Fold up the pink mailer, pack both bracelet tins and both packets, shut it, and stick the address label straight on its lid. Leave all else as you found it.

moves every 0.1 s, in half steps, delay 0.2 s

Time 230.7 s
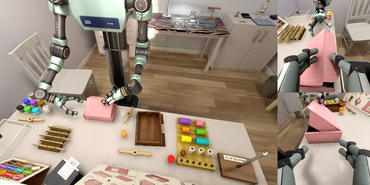C548 R396696386589544489488500401093t500444646i512555647m488555648e367629456 L446678389416554503512514598029t500524645i512478647m488477647e507635465

Rt500474489i500527489m500526488
Rt500476485i500528484m500527484
Rt500480485i500523485m500523485
Rt500485488i500514490 Li500499500
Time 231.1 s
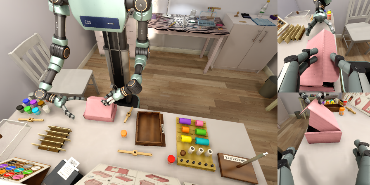C548 R396696386589544489488500401126t500412638i512588638m488588638e367629456 L446678389416554503512514598029t500524645i512478647m488477647e507635465

Rt500492493
Rt500499498i500498501m500498501
R516508499t500510508i500489507m500488508
R536520496t500512510i500487509m500487509
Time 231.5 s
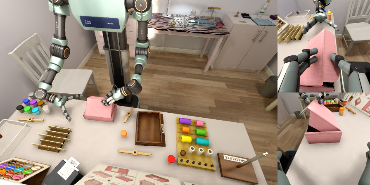C548 R396696386589544489488500401126t500399627i512600630m488601629e367629456 L446678389416554503512514598030t500524645i512478647m488477647e507635465

R550526495t500511510i500488508m500488508
R554526496t500510508i500491506m500491506
R552516495t500505504m500493504
R547508495t500504502i500495503m500495503
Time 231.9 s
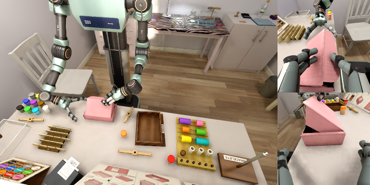C548 R405701385590543490488500401126t500412638i512586639m488587639e372630453 L446678389416554503512514598030t500524645i512478647m488477647e507635465

R543502495i500499501m500498501
R539500498
R528498499
hold
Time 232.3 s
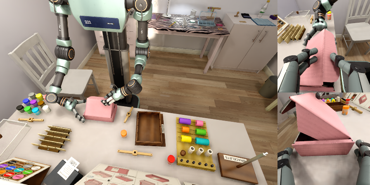C548 R414702384589544489488500401126t500416640i512583642m488583641e377630453 L446678389416554503512514598030t500524645i512478647m488477647e507635465

hold
hold
hold
R496496503i500496502m500499501
R492496503t500508505i500488505m500490505
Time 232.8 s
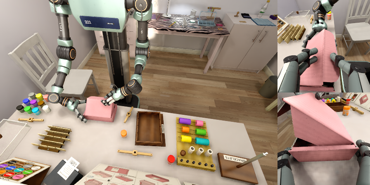C548 R416702383589544489488500401126t500416640i512584641m488583641e378631453 L446678389416554503512514598030t500524645i512478647m488477647e507635465

R492496503t500510506i500486505m500488505
Rt500510505i500489503m500488504
Rt500509502i500490501m500491502
Rt500507500i500499500m500487500
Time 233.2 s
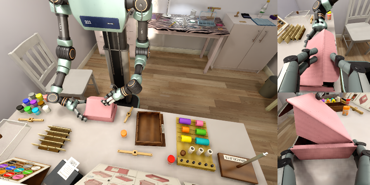C548 R414702384589544489488500401126t500425645i512571646m488572646e377631453 L446678389416554503512514598030t500524645i512478647m488477647e507635465

Rt500504500m500489500
Rt500500501i500492502m500496501
Rt500511505i500484504m500490504
Rt500521506i500479504m500483505
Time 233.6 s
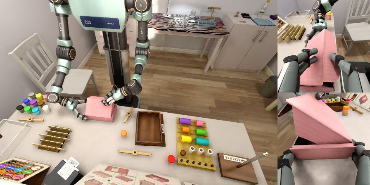C548 R414702384589544489488500401121t500428645i512568646m488565646e377631453 L446678389416554503512514598030t500524646i512478647m488477647e507635465

Ri500484503
Rt500526506i500480502m500479502
L502500501497500501500
Rt500524506 L502506501481500501500
L503514499464500504500
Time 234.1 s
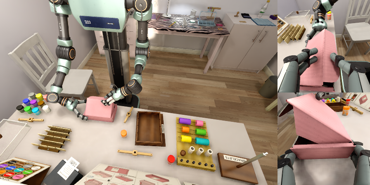C548 R414702384589544490488500401118t500430646i512565647m488565647e377631453 L446678389416554503512514598030t500524646i512478647m488477647e508635465

L502518496460500504500i500501500
L501518494466500505500
L500516491478500502500i500499500m500499500
Rt500523505i500478503m500477503 L500518491488500501500t500499500i500499500
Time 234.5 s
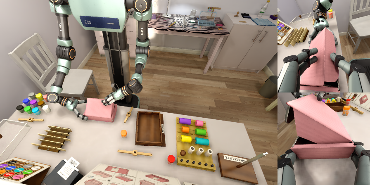C548 R414702384589544490489500401118t500430647i512565646m488565647e377631453 L446680388415551491511535593030t500525646i512478647m488478647e508634470

L499516493493500501500
R501498503500500500500 L498514499491500500500t500498500
hold
L500502500496498500500
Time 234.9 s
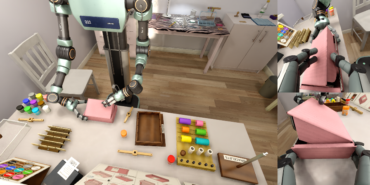C548 R414702383589544489488500401118t500431647i512566646m488566647e377631453 L446683387414549488511542590032t500525646i512477647m488477647e509634470

Lt500498500
Lt500498500
L499500497497500501500
L500506496493504501500t500497500
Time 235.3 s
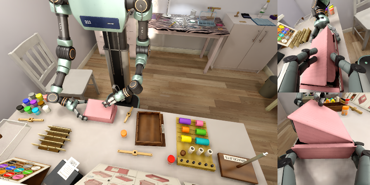C548 R414702383589544489487500401118t500431647i512566646m488566647e377631453 L446684387414549486511544589031t500525646i512477647m488477647e509634471

L502512492487506502500
L501518494483506502500
L501520498483502502500t500497499
Ri500477503m500475503 L501520503484500501500t500496499
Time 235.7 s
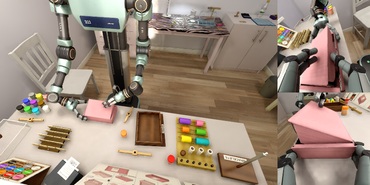C548 R414702383589544488487500401118t500431647i512566646m488566647e377631454 L447686387413547487514550586031t500525646i512477647m488477647e509634469

L502516505484500501500
L500512504487500502500
L500506504495500502500m500501500
L502502510518498496500
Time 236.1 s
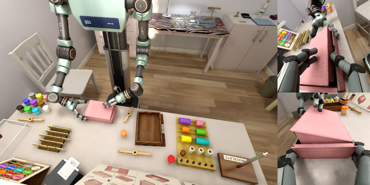C548 R414702383589544488486500401117t500432647i512566646m488566647e377631454 L447689388412544483513558581030t500523645i512477647m488476647e509634471

L503498515540498492500m500503499
L503498520545500492500
L505504521537502494500m500507498
L504510518530500495500t500501500m500510498
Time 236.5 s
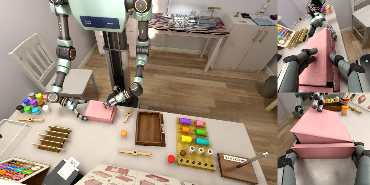C548 R414702383589544488487500401117t500431647i512566646m488566647e377631454 L447689390414550491514540591031t500522645i512477647m488470648e509634470

Rt500521505 L503512515524500497500t500502500m500513497
L501514512518500496500m500514497
L502514510513502496500m500515497
L501512507m500515497
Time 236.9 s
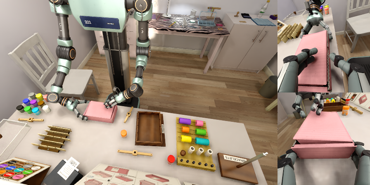C548 R414702384589544489488500401118t500431647i512566646m488566647e377631454 L447691392415553500515525596032t500523645i512477647m488471647e509635467

L502512505505500498500m500514497
Lm500514497
hold
hold
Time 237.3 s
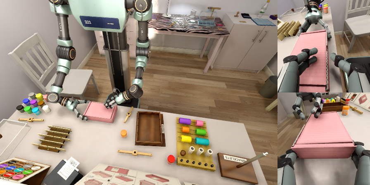C548 R414702384589544489488500401118t500431647i512566646m488566647e377631454 L447692392415553501515522596029t500524645i512477647m488478646e508635466

Rt500516504i500483503m500481503 L503482508
Rt500505501i500494501m500494501 L506460510m500508498
Rt500499500i500501500m500501500 L524442515m500499500
Rt500499500i500502500m500502500 L548440525m500492502
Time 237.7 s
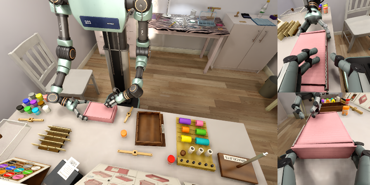C548 R414702384589544489488500401119t500430647i512566646m488566647e377631454 L448688393416554502515521597025t500524645i512477647m488486644e509635468

R501498503t500498500i500503500m500503500 L569446536m500491502
R499498502t500497500i500503501m500504501 L581452540
R480496503500504500500t500488494i500514496m500513496 L584456542
R459492506499508502500t500483490i500518493m500514494 L579460539
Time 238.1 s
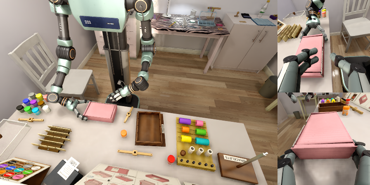C548 R414702384589544489488500401126t500426646i512571646m488570646e377631454 L461678399416554502515521597029t500524645i512477647m488478646e525631475

R443480511t500489493i500512495 L560468531
R439464513498504504500t500497498i500504498m500505497 L542476524
R452454518494502511500t500503501i500499500 L522486514
R472448524489502517500
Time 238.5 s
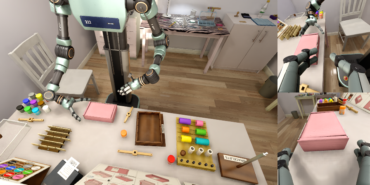C548 R404698385588545486484499401126t500412638i512586640m488583641e372631459 L474671406416554502515521597029t500524645i512477647m488477646e545622479

R488446528487502520500i500499500
R491440529485502524500
R493432530483504527500
R492428532483504529500
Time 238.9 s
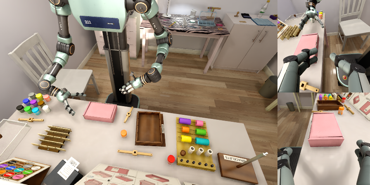C548 R400687390580556480484489402126t500415639i512584641m488584641e369633477 L475670406416554502515521597029t500524645i512477647m488477646e547621479

R496436529484502526500
R497452523488502519500
R500472513493502510500
hold
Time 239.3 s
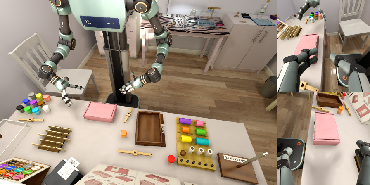C548 R398675396568568472484476404126t500415639i512584641m488584641e366631491 L475670406416554502515521597029t500524645i512477647m488477646e547621479

hold
R500500500500498500500
hold
Rt500503502i500495503m500495503
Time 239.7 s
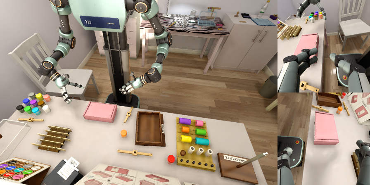C548 R398674396567568471485474405126t500415639i512584641m488584641e366631492 L475670406416554502515521597029t500524645i512477647m488477646e547621479

Rt500510506i500488506m500488506
Ri500488505
Rt500509504i500489503m500490503
Rt500508502i500489501m500489501
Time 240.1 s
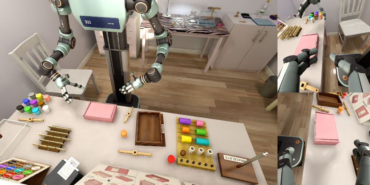C548 R398674396567568471485474405126t500422644i512575645m488575645e366631492 L475670406416554502515521597029t500524645i512477647m488477646e547621479

Ri500487501m500487501
Rt500505500i500487500m500488500
Rt500508500i500488500m500488500
Rt500510500i500488500m500489500
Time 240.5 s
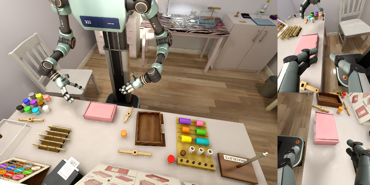C548 R398674396567568471485474405112t500431646i512560647m488560647e366631492 L475670406416554502515521597029t500524645i512477647m488477646e547621479

Rt500510500i500488500m500488500
Rt500509499i500488500m500488500
Rt500508499i500488500m500488500
Rt500509500i500488500m500488500
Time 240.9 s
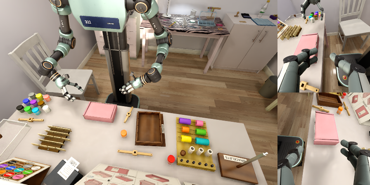C548 R398674396567568471485474405089t500442646i512547647m488548647e366631492 L475670406416554502515521597029t500524645i512477647m488477646e547621479

Rt500510500i500488500m500488500
Rt500510500i500488500m500488500
Rt500510500i500488500m500488500
Rt500510500i500489500m500488500
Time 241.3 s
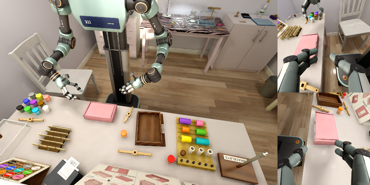C548 R398674396567568471485474405061t500454646i512531647m488532647e366631492 L475670406416554502515521597029t500524645i512477647m488477646e547621479

Rt500512500i500495500m500495500
Rt500512500i500496500m500495500
Rt500512500
Rt500509500i500499500m500499500
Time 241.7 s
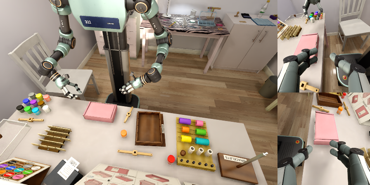C548 R398674396567568471485474405038t500468646i512522647m488523647e366631492 L475670406416554502515521597029t500524645i512477647m488477646e547621479

Rt500505498i500494498m500494498
Rt500503500i500499500m500499500
Rt500505499i500496499m500496499
Rt500512497i500493498m500492498
